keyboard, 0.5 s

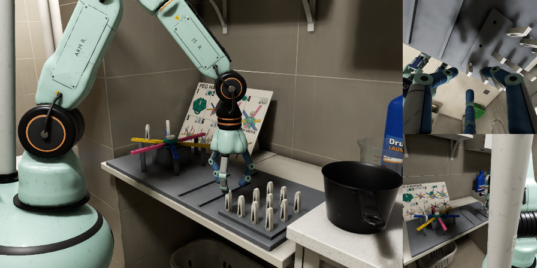R 62 371 814, -1 100 0, 66 1 -75, 52, tips 0 -34 146, 30 17 147, -30 17 147. Base. Camera 479, -1 28 96, 100 2 0

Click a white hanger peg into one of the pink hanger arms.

> f12 q1 x13 thumb 0 11 1 index -11 -6 0 middle 11 -6 1
